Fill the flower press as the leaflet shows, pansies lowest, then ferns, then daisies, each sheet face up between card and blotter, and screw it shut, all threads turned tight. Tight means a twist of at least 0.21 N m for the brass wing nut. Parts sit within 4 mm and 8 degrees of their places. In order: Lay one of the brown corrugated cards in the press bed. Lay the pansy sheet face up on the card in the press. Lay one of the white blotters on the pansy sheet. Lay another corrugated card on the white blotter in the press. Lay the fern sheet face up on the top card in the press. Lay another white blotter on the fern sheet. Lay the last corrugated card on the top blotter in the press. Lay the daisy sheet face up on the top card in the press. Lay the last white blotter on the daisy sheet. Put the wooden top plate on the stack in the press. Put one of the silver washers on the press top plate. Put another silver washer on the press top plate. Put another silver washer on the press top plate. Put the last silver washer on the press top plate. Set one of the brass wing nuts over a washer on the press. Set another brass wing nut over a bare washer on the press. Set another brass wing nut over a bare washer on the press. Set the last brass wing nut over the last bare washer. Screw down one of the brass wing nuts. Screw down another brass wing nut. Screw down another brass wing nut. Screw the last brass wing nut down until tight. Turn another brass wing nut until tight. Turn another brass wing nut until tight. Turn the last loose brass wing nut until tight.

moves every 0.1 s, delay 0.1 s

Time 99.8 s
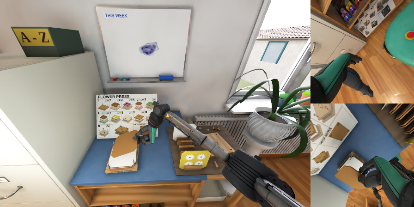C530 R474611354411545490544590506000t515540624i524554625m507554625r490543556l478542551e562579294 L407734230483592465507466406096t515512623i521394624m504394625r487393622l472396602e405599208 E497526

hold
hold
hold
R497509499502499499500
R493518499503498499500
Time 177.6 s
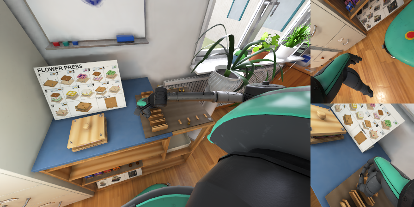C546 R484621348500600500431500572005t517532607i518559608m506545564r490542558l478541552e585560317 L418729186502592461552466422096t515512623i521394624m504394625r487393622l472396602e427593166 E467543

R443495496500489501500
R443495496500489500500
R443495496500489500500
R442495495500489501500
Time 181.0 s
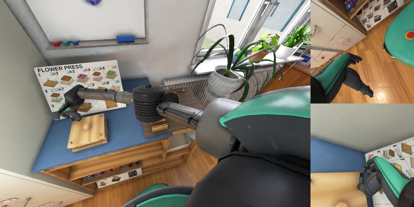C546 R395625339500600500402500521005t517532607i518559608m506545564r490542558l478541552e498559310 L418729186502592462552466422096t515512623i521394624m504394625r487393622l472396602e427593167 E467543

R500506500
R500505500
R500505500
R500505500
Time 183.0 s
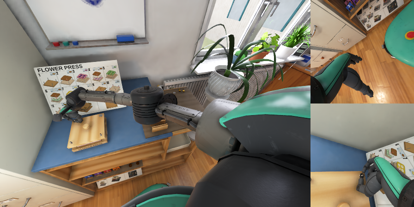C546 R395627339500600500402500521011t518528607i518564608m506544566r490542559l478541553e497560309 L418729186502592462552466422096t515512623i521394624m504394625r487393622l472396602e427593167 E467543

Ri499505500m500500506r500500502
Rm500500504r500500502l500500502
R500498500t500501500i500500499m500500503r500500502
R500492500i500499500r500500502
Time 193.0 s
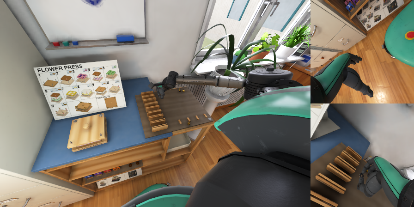C546 R508624388500600501466499594005t518532607i518560609m507544564r490542558l478541552e586549321 L418729186502592462552466422096t515512623i521394624m504394625r487393622l472396602e427593166 E467543

R458494461499495500500e488505506
R457494460499495500500
R458494460500495500500
R458494460500495500500
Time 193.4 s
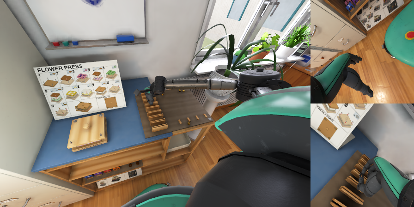C546 R491621372500600500459500591005t518532607i518560609m507544564r490542558l478541552e582551323 L418728186502592461552466422096t515512623i521394624m504394625r487393622l472396602e427593166 E467543

R458494461499495500500
R458494461499495500500e474508509
R458493460500494500500e471507509
R458493460500494500500
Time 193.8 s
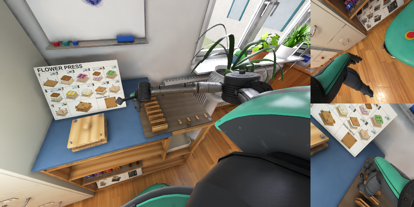C546 R474619355500600500453500588005t518532607i518560609m507544564r490542558l478541552e572556326 L418728186502592461552466422096t515512623i521394624m504394625r487393622l472396602e427593166 E467543

R458494460499495500500
R459494461500495500500
R459494460500495500500e460508503
R458494460500495500500e458507501
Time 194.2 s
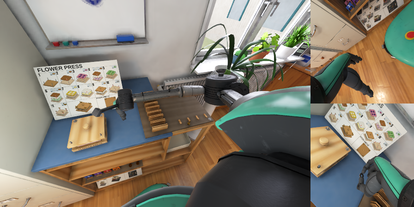C546 R458616339500600500446500584005t518532607i518560609m507544564r490542558l478541552e558560329 L418728186502592461552466422096t515512623i521394624m504394625r487393622l472396602e427593166 E467543

R458495461500495501500e456507499
R460499462500495501500e458508496
R471511471500496500500
R482520482
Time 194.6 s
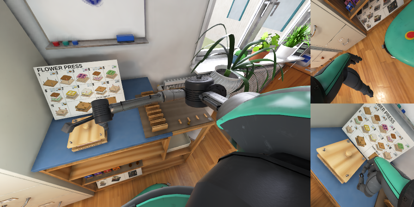C546 R441615323500600500441500580005t518532607i518560609m507544564r490542558l478541552e541563328 L418728186502592462552466422096t515512623i521394624m504394625r487393622l472396602e427593166 E467543

R493518493
hold
hold
hold
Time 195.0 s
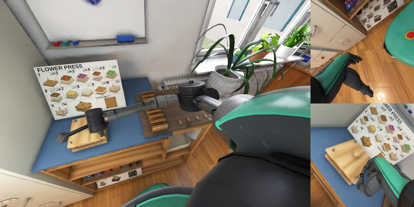C546 R438621321500600500440500580005t518532607i518560609m507544564r490542558l478541552e535566326 L418728186502592461552466422096t515512623i521394624m504394625r487393622l472396602e426593166 E467543

hold
R500500499t500504498r500501500
R499501498
R498502497
R498504497
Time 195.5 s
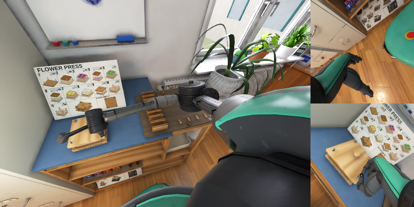C546 R438621320500600500440500580005t518532607i518559609m507544564r490542558l478541552e535566326 L418728186502592461552466422096t515512623i521394624m504394625r487393622l472396602e426593166 E467543

R498505498
R499505499
R500505499
R500505499
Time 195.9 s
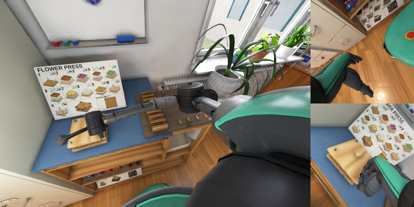C546 R437623320500600500440500580005t518532607i518559609m507544564r490542558l478541552e534567326 L418728186502592462552466422096t515512623i521394624m504394625r487393622l472396602e427593166 E467543

R500505500
R500505500
R500505500
R500505500
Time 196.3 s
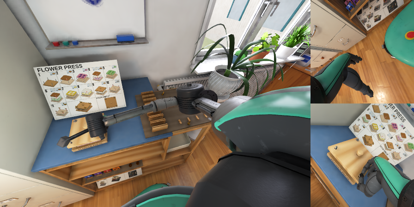C546 R437625319500600500440500580005t518532607i518559609m507544564r490542558l478541552e534568325 L418728186502592461552466422096t515512623i521394624m504394625r487393622l472396602e427593166 E467543

R500505500
R500505500
R500505500
R500506500
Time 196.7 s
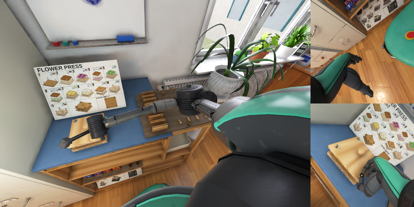C546 R437627319500600500440500580005t518532607i518559609m507544564r490542558l478541552e534569325 L418728186502592461552466422096t515512623i521394624m504394625r487393622l472396602e426593166 E467543

R501506500
R500500500
hold
hold
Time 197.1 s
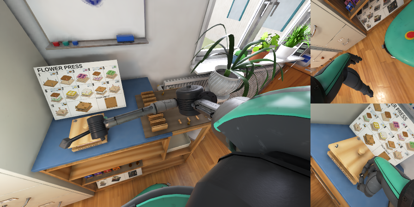C546 R437627320500600500440500580005t517532607i518558608m507544564r490542558l478541552e534569324 L418728186502592462552466422096t515512623i521394624m504394625r487393622l472396602e426593166 E467543

R501500500
hold
hold
hold
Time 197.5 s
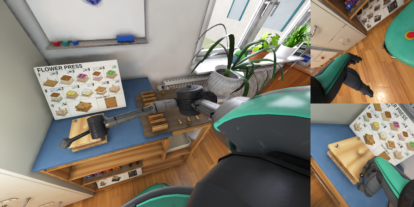C546 R437627319500600500440500580005t517532607i518558608m507544564r490542558l478541552e534569324 L418728186502592462552466422096t515512623i521394624m504394625r487393622l472396602e426593166 E467543

hold
Rt500502499i500497499
R500499500t500499500i500501500
hold
Rt500498500i500502500
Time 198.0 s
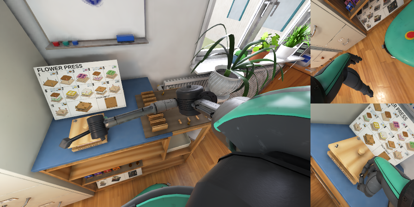C546 R437627319500600500440500580005t517532607i518558608m507544564r490542558l478541552e534569324 L418728186502592461552466422096t515512623i521394624m504394625r487393622l472396602e426593166 E467543

Rt500496500i499506500m500500502r500499502l500499501
Rt500497500m500499505r500498503l500500503
Rt500499500m500500506r500498504l500500503
Rm500500506r500498504l500499503
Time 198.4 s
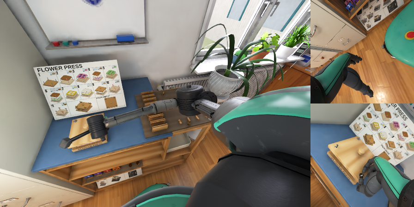C546 R437627319500600500440500580011t517528607i518564608m507544566r490541559l478541553e534569324 L418728186502592461552466422096t515512623i521394624m504394625r487393622l472396602e426593166 E467543

R500496500m500500505l500499502
R500489500r500500502
R503479501m500500502r500500502l500500502
R508470502500502500500r500501503l501499503
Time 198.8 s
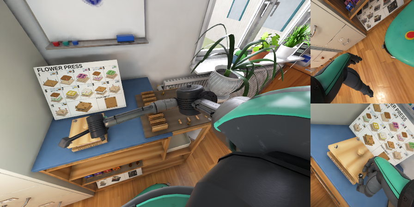C546 R437626319500600500440500580011t517529607i517565608m507544573r490539563l478540556e535569325 L418728186502592461552466422096t515512623i521394624m504394625r487393622l472396602e427593166 E467543

R523473505500505500500
R541485509500510500500e533491507
R554498512499512500500e544494505
R558503514500513500500e548495501
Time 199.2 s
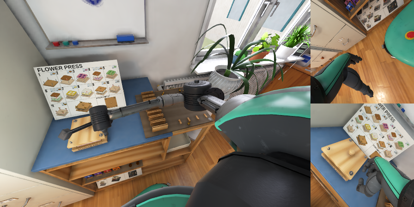C546 R446616321500600500445499584011t517529607i517565608m507544574r491540566l479539559e542565327 L418729186502592461552466422096t515512623i521394624m504394625r487393622l472396602e427593166 E467543

R558505513500513499500e548495498
R558504513500514499500e548492495
R558506513499514499500e548490492
R558505513500514499500e548487490
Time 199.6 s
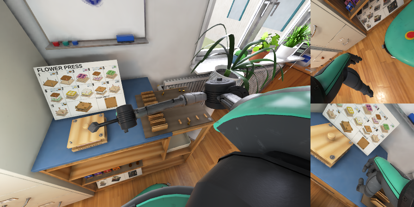C546 R469617327499600500462499592011t517529607i517565608m507544574r491540566l479539559e562563327 L418728186502592461552466422096t515512623i521394624m504394625r487393622l472396602e426593166 E467543

R558505514500513499500
R558505513500513499500
R557505513500513499500
R557504513500513500500
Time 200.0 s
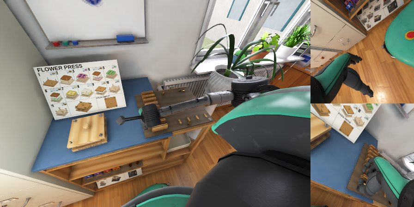C546 R493619332500600500480500598011t517529607i517565608m507544574r491540566l479539559e582557321 L418728186502592461552466422096t515512623i521394624m504394625r487393622l472396602e426593166 E467543

R557504513500513500500
R557504513500513499500
R557504513500513499500
R557504513500513500500
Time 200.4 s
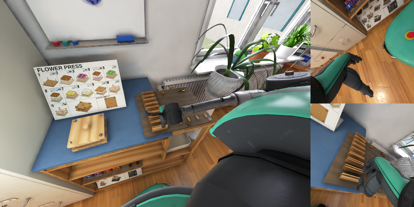C546 R516621337500600500498500600011t517529607i517565608m507544574r491540566l479539559e598546312 L418728186502592462552466422096t515512623i521394624m504394625r487393622l472396602e426593166 E467543

R557504513500513500500
R557504513500514499500
R557504513500514499500
R557504513500513500500e514477474
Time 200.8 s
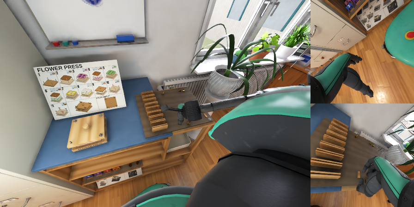C546 R539623343500600500517500599011t517529607i517565608m507544574r491540566l479539559e608534301 L418728186502592462552466422096t515512623i521394624m504394625r487393622l472396602e426593166 E467543

R558503513500513500500
R557503513500513500500
R557504512500513500500
R557504513500513499500
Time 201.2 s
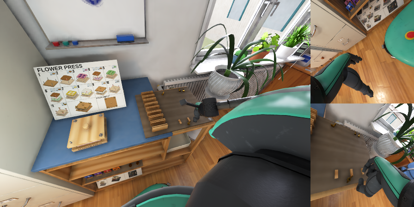C546 R562625348500600500535501594011t517529607i517565608m507544574r491540566l479539559e613525291 L418728186502592462552466422096t515512623i521394624m504394625r487393622l472396602e426593166 E467543

R557505513500513499500
R556507512500513500500
R545514510501511500500
R529523507501507500500
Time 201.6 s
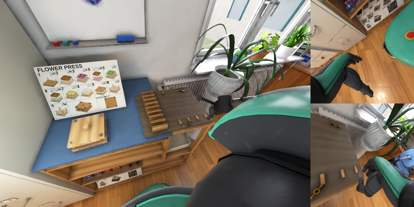C546 R585628353500600499552501585011t517529607i517565608m507544574r491540566l479539559e614520286 L418728186502592462552466422096t515512623i521394624m504394625r487393622l472396602e426593166 E467543

R514522503500503499500
R505512501
hold
hold
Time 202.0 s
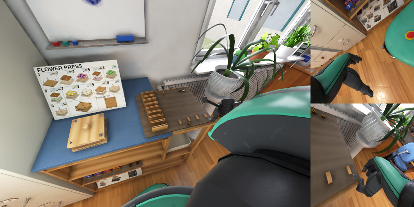C546 R593635355500600499557501582011t517529607i517565608m507544574r491540566l479539559e613523289 L418728186502592461552466422096t515512623i521394624m504394625r487393622l472396602e426593166 E467543

hold
hold
hold
hold
R495499500500499500500t500497500i500503500
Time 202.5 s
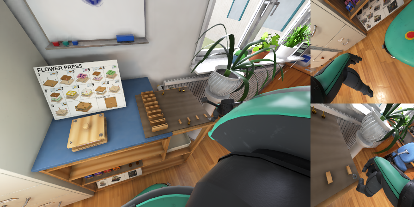C546 R593635355500600500557500582011t517529607i517565608m507544574r491540566l479539559e613523289 L418728186502592461552466422096t515512623i521394624m504394625r487393622l472396602e426593166 E467543

R491498500
R493499500500499501500
R497500500
hold
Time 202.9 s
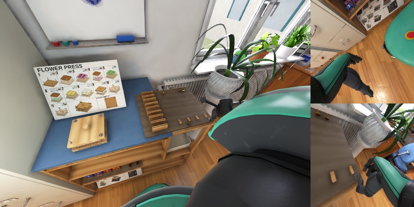C546 R591635355500600500556501583015t517526607i517568608m507544574r491540566l479539559e613524290 L418728186502592461552466422096t515512623i521394624m504394625r487393622l472396602e426593166 E467543

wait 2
R499501500
R499503500
R498505501501499499500
R498505501
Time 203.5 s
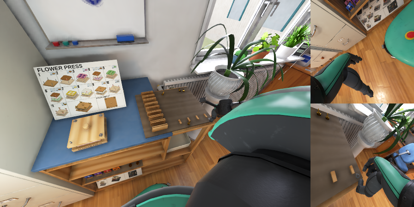C546 R590636355499600500556500583015t517526607i517568608m507544574r491540566l479539559e613524290 L418728186502592462552466422096t515512623i521394624m504394625r487393622l472396602e426593166 E467543

R498505501
R499505501
R499506500
R499506500
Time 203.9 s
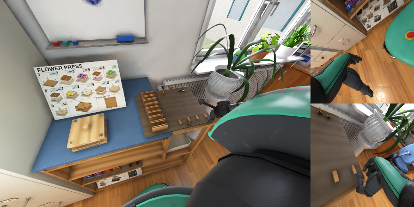C546 R590638356500600501556499583015t517526607i517568608m507544574r491540566l479539559e612526291 L418728186502592461552466422096t515512623i521394624m504394625r487393622l472396602e426593166 E467543

R500506500
R500505500
R500505500
R500505500
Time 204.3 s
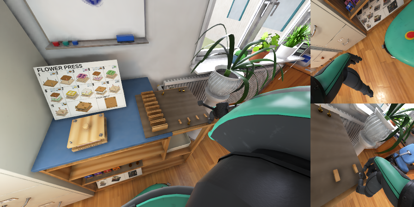C546 R589640356500600501556499583015t517526607i517568608m507544574r491540566l479539559e612527293 L418728186502592461552466422096t515512623i521394624m504394625r487393622l472396602e426593166 E467543

R500506500
R500505500
R500500500t500499500i500501500
Rt500499500
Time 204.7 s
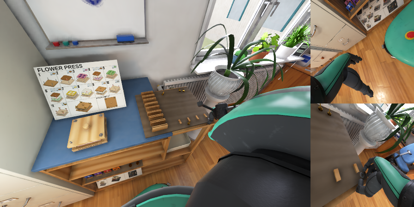C546 R590642356500600501556499583015t517526606i517568608m507544574r491540566l479539559e612528294 L418728187502592462552466422096t515512623i521394624m504394625r487393622l472396602e427593167 E467543

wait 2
Ri499501500
hold
Rt500502500i500498500
Rt500505500i500495500
R501500501499501500500
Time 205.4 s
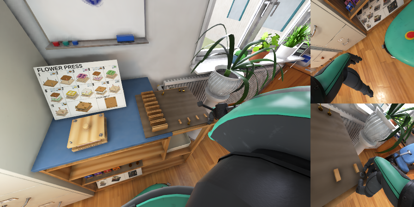C546 R590642356500600501556499583015t517526606i517568608m507544574r491540566l479539559e612528294 L418728186502592462552466422096t515512623i521394624m504394625r487393622l472396602e426593166 E467543

Ri500495500
Ri500495500
R500501500t500501500
Rt500502500i500495500
